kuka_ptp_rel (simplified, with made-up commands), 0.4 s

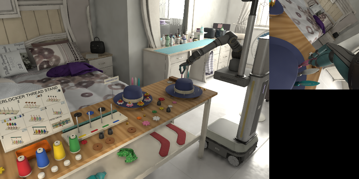R joints -95 45 -34 85 -21 38 80, 328 474 161, 6 2 -100, 99 14 6, 0, tips 12 32 105, 20 43 106, 6 44 106. Torso joints 549. Base. Camera -788 1922 784, 72 -57 -40, -63 -78 -2

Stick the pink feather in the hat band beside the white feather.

GRIP(0.3)
SET_thumb({thumb_x 0.0, thumb_y 5.2, thumb_z -2.2})
SET_index({index_x 0.1, index_y -3.3, index_z -0.5})
SET_middle({middle_x -1.1, middle_y -3.4, middle_z -1.2})
